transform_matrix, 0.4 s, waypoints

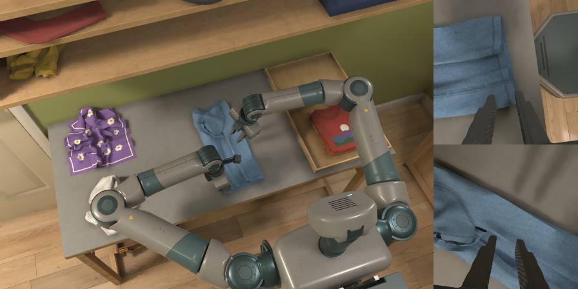R 609 68 886, 18 14 -97, -91 -35 -22, 30. L 436 168 854, 0 -24 -97, -100 -3 1, 31. Base. Camera -106 368 2191, 47 -14 -87, -30 -95 -1
right matrix: 0.370 -0.911 0.179 0.609 -0.926 -0.348 0.144 0.068 -0.069 -0.219 -0.973 0.886; gripper: 0.030
left matrix: 0.036 -0.999 -0.001 0.436 -0.970 -0.035 -0.242 0.168 0.242 0.009 -0.970 0.854; gripper: 0.031
base: 0.000 0.000 0.000

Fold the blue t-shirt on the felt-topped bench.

right matrix: 0.049 -0.999 0.006 0.455 -0.969 -0.046 0.242 0.022 -0.242 -0.017 -0.970 0.853
left matrix: 0.036 -0.999 0.000 0.437 -0.970 -0.035 -0.242 0.169 0.242 0.009 -0.970 0.854
